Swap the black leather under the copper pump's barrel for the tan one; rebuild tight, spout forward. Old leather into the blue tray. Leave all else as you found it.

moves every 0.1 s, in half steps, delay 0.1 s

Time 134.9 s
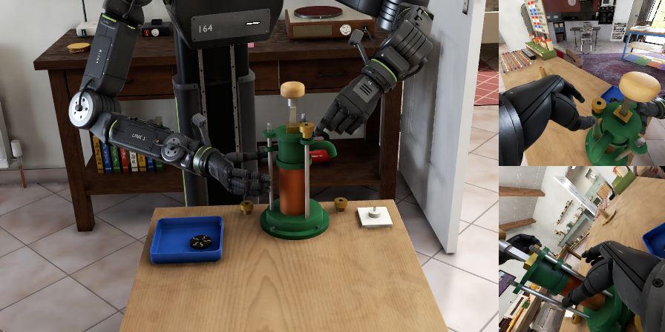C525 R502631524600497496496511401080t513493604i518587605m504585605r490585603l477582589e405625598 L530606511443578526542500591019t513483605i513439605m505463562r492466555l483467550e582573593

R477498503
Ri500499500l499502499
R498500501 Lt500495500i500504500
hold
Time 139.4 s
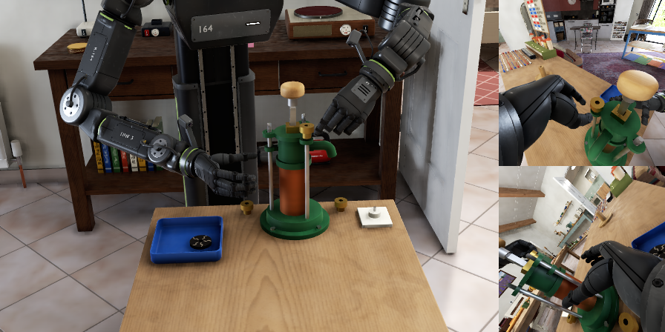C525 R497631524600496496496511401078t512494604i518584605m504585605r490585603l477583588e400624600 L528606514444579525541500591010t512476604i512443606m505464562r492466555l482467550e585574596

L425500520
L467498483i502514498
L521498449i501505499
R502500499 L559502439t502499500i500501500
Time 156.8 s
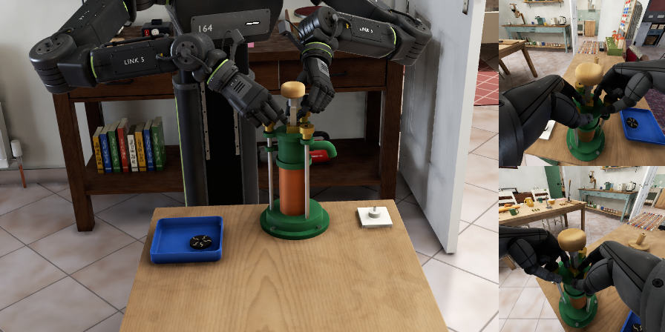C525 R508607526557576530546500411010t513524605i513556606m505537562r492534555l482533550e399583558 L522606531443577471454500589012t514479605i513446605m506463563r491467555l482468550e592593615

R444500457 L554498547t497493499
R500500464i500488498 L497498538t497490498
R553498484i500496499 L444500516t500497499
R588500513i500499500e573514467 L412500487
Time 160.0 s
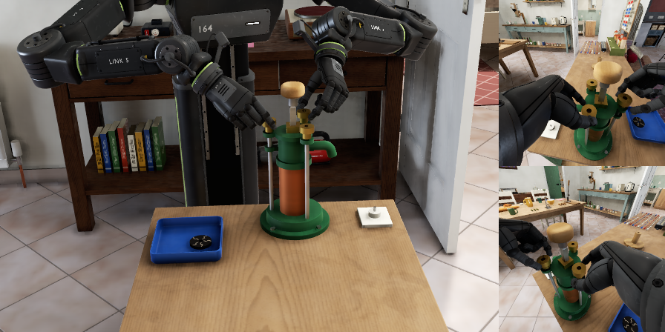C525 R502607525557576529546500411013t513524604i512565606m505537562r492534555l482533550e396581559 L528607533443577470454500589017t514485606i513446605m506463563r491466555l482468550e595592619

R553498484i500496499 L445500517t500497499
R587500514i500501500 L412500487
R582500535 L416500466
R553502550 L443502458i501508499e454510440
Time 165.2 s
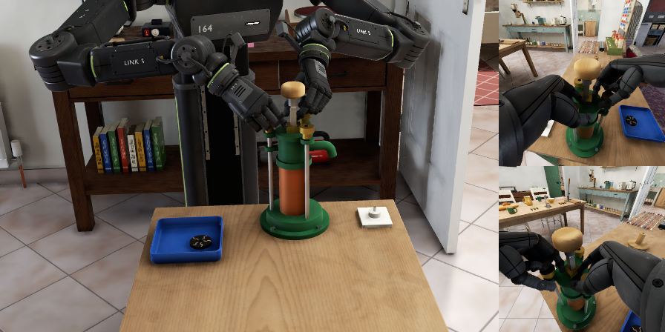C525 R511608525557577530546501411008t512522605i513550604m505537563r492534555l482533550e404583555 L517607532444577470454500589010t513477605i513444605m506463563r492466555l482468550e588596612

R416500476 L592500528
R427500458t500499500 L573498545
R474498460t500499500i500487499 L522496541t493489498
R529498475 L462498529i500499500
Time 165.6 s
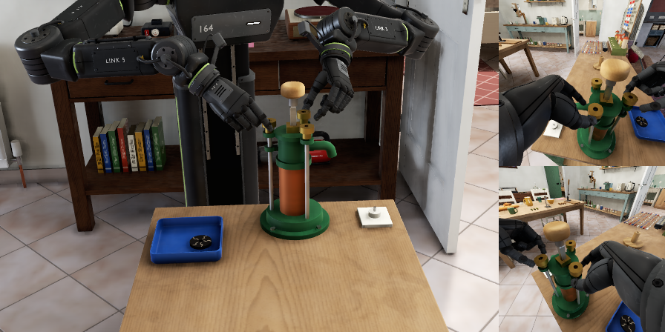C525 R501608524557576530546500411012t513524605i512561606m505537563r492534555l482533550e394580559 L530607534443577470454500589014t514481605i513446605m506463563r492466556l482468550e596592621

R578498503i501498500 L420500498t500498500
R592500528 L409500474t501500500
R567498544i500501500 L428500459e447516432
R524502544t510512500 L461502457i502511499
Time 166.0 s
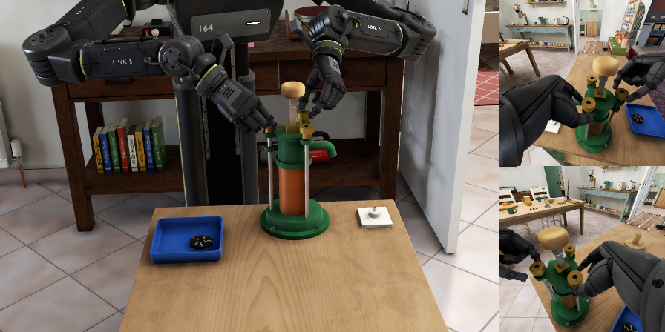C525 R508607522557577530547501412020t504513605i513555606m505537563r492534555l482533550e401581556 L523607536444577469453501588014t512476605i511435606m506463563r492466556l482468550e592595617

R461502528i499504501 L530498477i501507499
R426504509t501502500i499503501 L576500504
R424502477i500499500e441478525 L583500529
R441500457t499499500e464478512 L563498545i499498501
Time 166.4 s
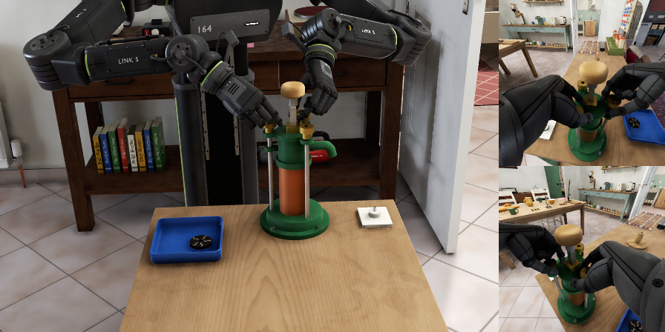C525 R506607526557576530546500411013t513524605i513564607m505537563r492534555l482533550e397581558 L524607531443577470454500589013t520481605i513447605m506463563r492466556l482468550e593594617

R462498461i499487498 L538498539
R483498478i500490498 Lt496494499
Ri500497499 Lt499498500i500499500
Ri500501500
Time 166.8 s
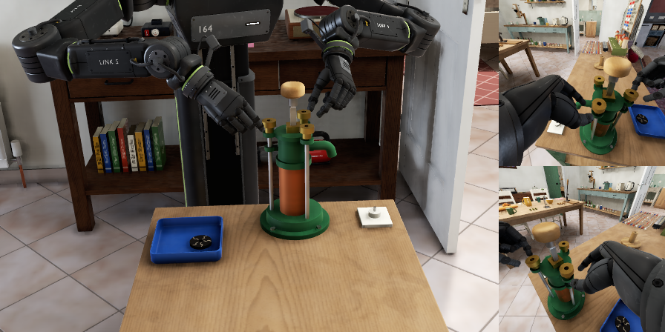C525 R500607521557576530546500411009t513524605i513554605m505537563r492534555l482533550e395579559 L530607537443577470454500589010t513477604i513445606m506463563r492466556l482468550e597592623

hold
hold
R482488493t500495500i500506500 L520488507500504500500t500501500
R464478483t500497500i500503500 L540480507500510500500
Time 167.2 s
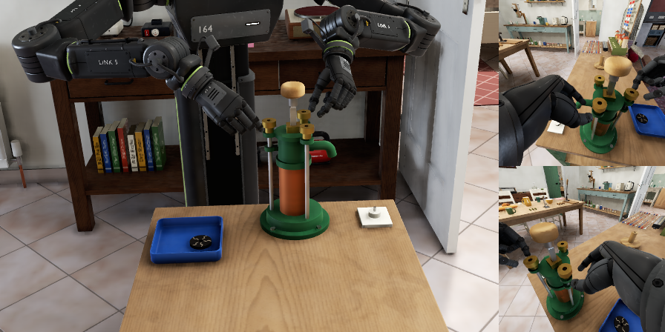C525 R500607520557576530546500411010t512523605i513555605m505537563r492534555l482533550e394579559 L530607537443577470454500589009t512476605i513445606m506463563r492466556l482468550e597592623

R441466470t500493500i500507500 L550478489502524499500
R426458463t500498500i500502500 L544484469502536499500
R417454458t500494500i500506500 L538488448499544498500e508460481
R416454456t500498500i500501500 L535490440499546498500
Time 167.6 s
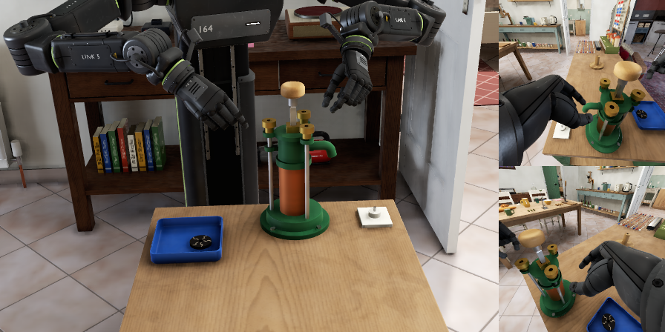C525 R490602515557576530546500411018t512518605i513561605m505537563r492534555l482533550e390576561 L537605535440577479467499594010t512477605i513445606m506463563r492466556l482468550e600587626

R428458462t501493500i500506500 L531492438499546498500
R444466473t501489500i500510500 L524492439499548498500
R465478484t500485500i500516500 L508496441499548498500
Rt500482500i500518500 L489500443499548498500
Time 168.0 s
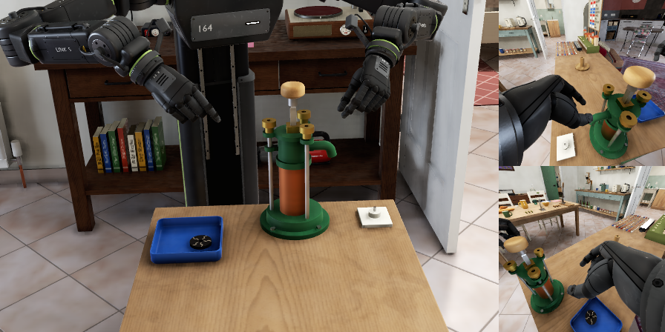C525 R479596509557576530546500411031t513509605i513569605m505537563r492534555l482533550e385572564 L542604525437578496494500600010t512477605i513445606m506463563r492466556l482468550e599583619

Rt500483498i500517498 L473504445499548498500
R497498502 L464506447499548498500
L458506449498548497500
L456508453498544497500
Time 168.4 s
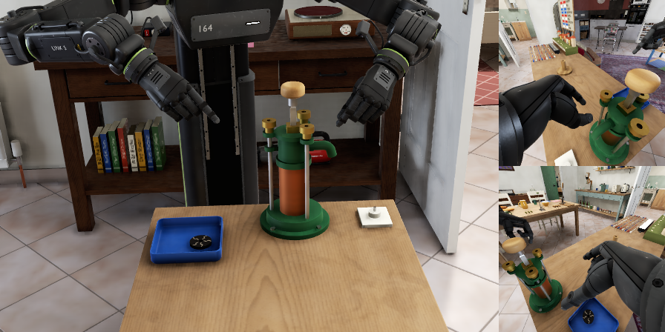C525 R477595508557576530546500411058t513491604i513586605m505537563r492534555l482533550e384572564 L538605516439578514521499598010t512477605i513445606m506463563r492466556l482468550e591583606

L456510469497536500500
L458510485497524500500
L470508498499514498500
hold
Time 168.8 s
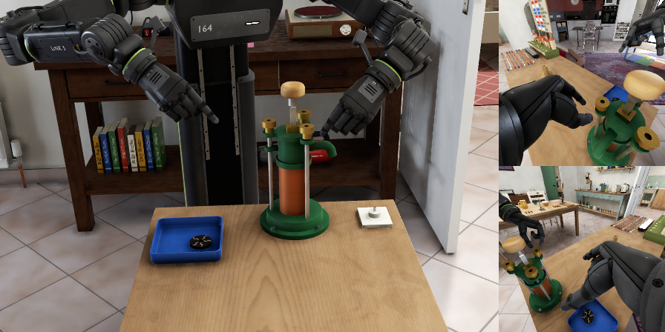C525 R477595508557576530546500411059t513490603i513586605m505537563r492534555l482533550e384572565 L531606510443578525540500591010t512477605i513445606m506463563r492466556l482468550e579582594

R502498503 L495500504
hold
hold
hold
hold
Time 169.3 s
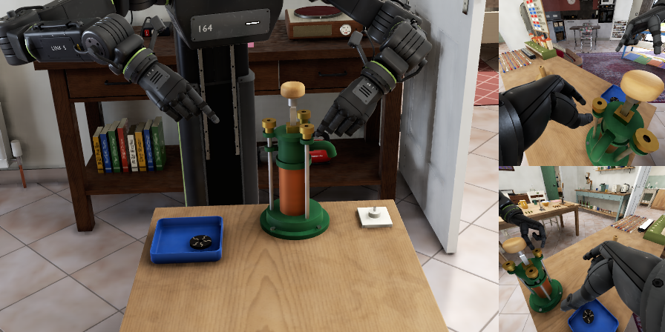C525 R477595508557576530546500411059t513490603i513586605m505537563r492534555l482533550e384572564 L530607510444579526542500591010t512477605i513445606m506463563r492466556l482468550e578582593

hold
hold
L501500504
hold
hold
hold
L502498503
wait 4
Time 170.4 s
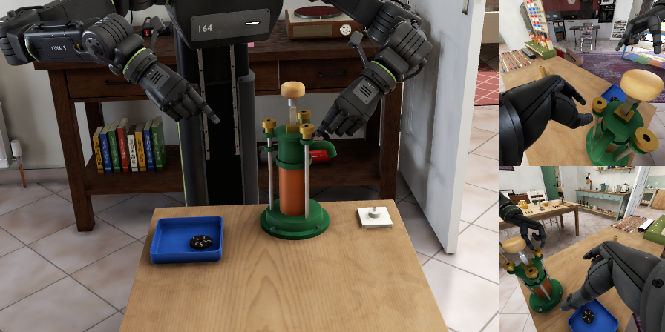C525 R477595508557576530546500411059t513490603i513587604m505537563r492534555l482533550e384572564 L530607511444579526542500591010t512477605i513445606m506463563r492466556l482468550e578582593

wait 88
L487498513
L471498525
L444498546
L428498558e521516524
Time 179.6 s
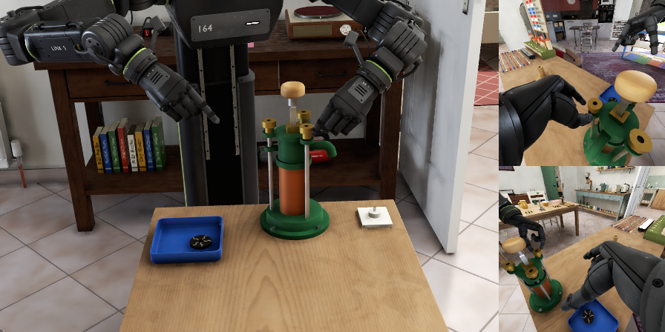C525 R477595508557576530546500411059t513490603i513588604m505537563r492534555l482533550e384572564 L527607513444579526542500591010t512477605i513445606m506463563r492466556l482468550e579582594

L434498539e506508508
L456500506i501508499
L505500464i500503499
L542504440t504498500
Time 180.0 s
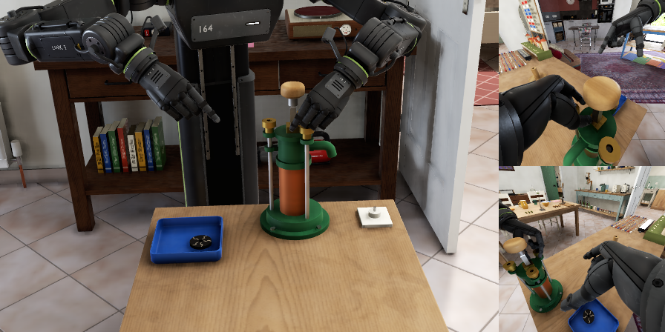C525 R478595509557576530546500411060t513490603i513588604m505537563r492534555l482533550e384572564 L519606517445579526542500591014t509480605i513445606m506463563r492466556l482468550e581584596

L570502446t503495499
L576500471
L549498511t496488498
L503498546t498493499
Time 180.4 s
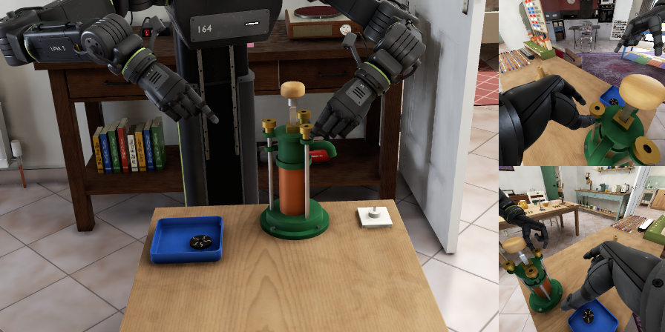C525 R477595508557576530546500411060t513490603i513588604m505537563r492534555l482533550e384572564 L529607509444579526542500591012t514479605i513445605m506463563r492466556l482468550e576582592

L452498565t499499500
L422498563e522516526
L423498531
L447500500i502513499
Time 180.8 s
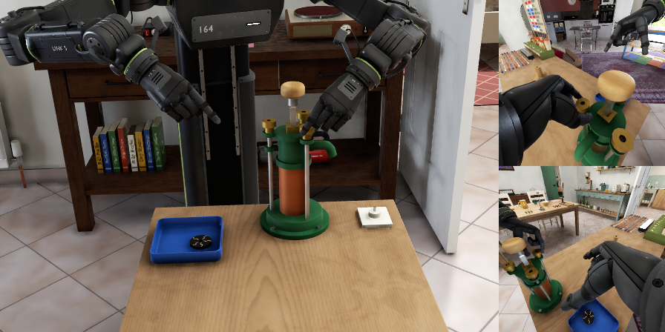C525 R477595508557576530546500411060t513490603i513588604m505537563r492534555l482533550e384572564 L520607518444579525541500591012t512476604i512440606m506463563r492466556l482468550e582584597

L502498460
L542504440i500501500
L570504446t503496500
L576500471
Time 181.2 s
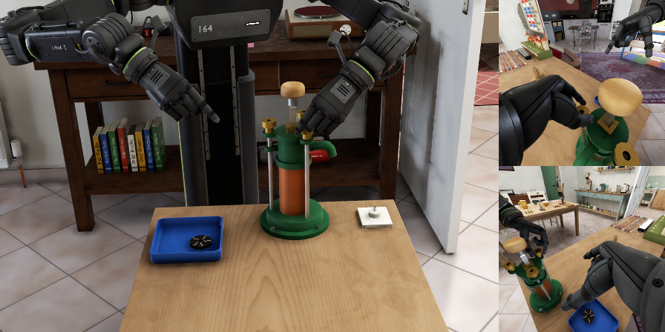C525 R477595509557576530546500411060t513490603i513588604m505537563r492534555l482533550e384572564 L522607512444579526542499591017t516484606i513446605m506463563r492466556l482468550e577583593

L549498511t496488498
L503498546
L452498565t499498499
L422498563t500501500e521514524
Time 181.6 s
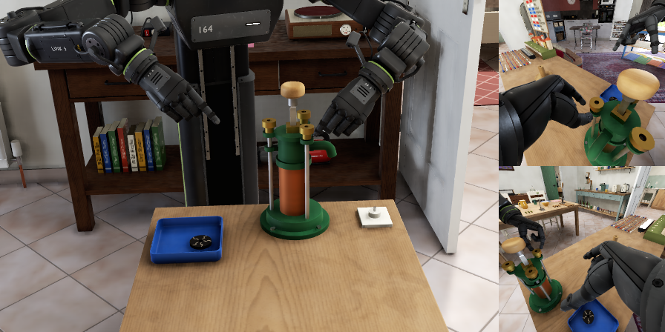C525 R477595508557576530546500411060t513490603i513588604m505537563r492534555l482533550e384572564 L528607514444579525541500591010t513475604i512442606m506463563r492466556l482468550e581584596

L423500531
L446500499i502513499
L502498460i501507499
L542504440i500502500
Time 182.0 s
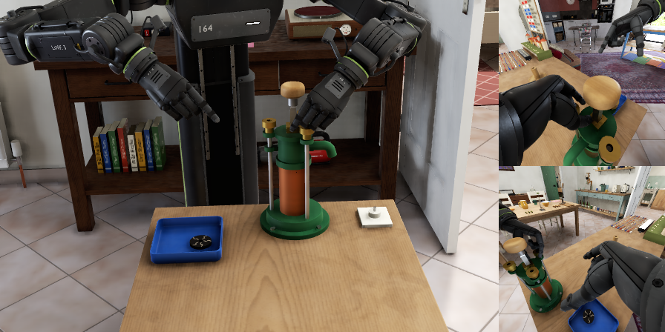C525 R477595509557576530546500411060t513490603i513588604m505537563r492534555l482533550e384572564 L519606517445579525542500591014t510480604i513445605m506463563r492466556l482468550e581584596

L570504446t503495500i500499500
L576500471t500496500
L549498511t496488499
L503498546
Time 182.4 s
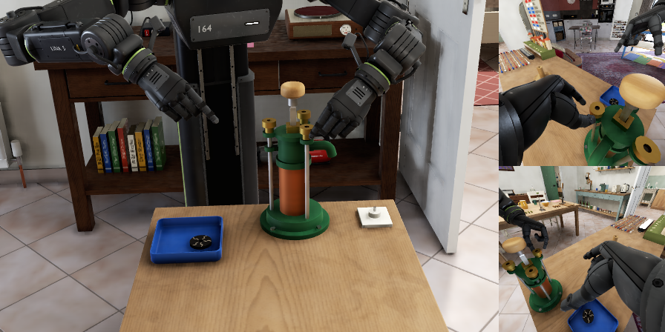C525 R477595508557576530546500411060t513490603i513588604m505537563r492534555l482533550e384572564 L529607510444579526542500591011t514477605i513445605m506463563r492466556l482468550e577582592

L452498565t499499499
L421498561
L423498531
L444500500t500501500i502514499e477498480
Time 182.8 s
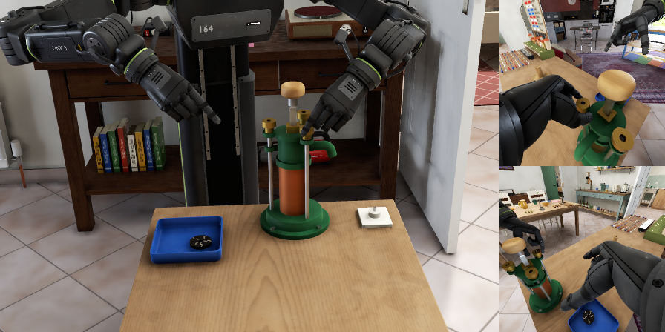C525 R478595508557576530546500411060t513490603i513588604m505537563r492534555l482533550e384572564 L522607517444579525541500591014t513476604i511435606m506463563r492466556l482468550e581584597

L501498462
L542504440i500502500
L571504445t503495500i500499500
L576500471t500496500
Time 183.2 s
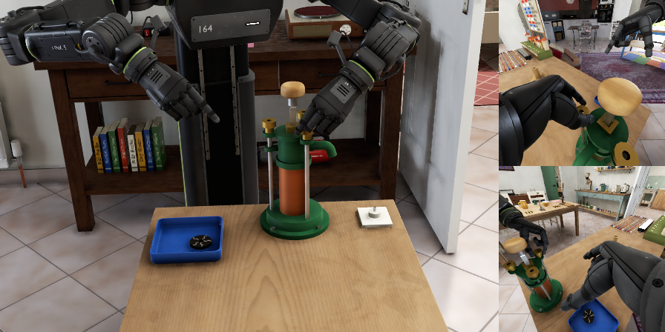C525 R477595509557576530546500411060t513490603i513588604m505537563r492534555l482533550e384572564 L522607512444579526542499591016t517484605i513446605m506463563r492466556l482468550e577583593

L550498509t494487499
L503498546t497492499
L453498564t499499499
L422498563
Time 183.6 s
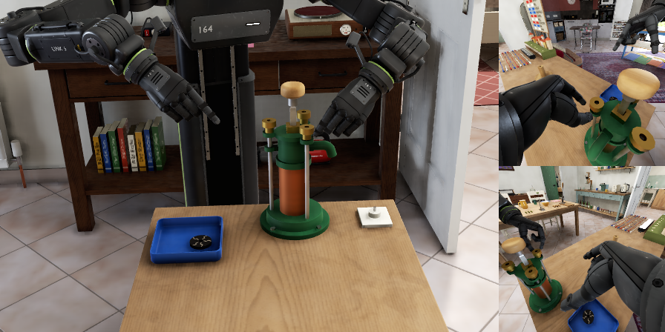C525 R477595508557576530546500411060t513490603i513588604m505537563r492534555l482533550e384572564 L528607513444579526542500591008t513475605i513445605m506463563r492466556l482468550e579583594

L423498531t500502500e494506499
L441500502i502514499
L501496462
L542504440i500502500
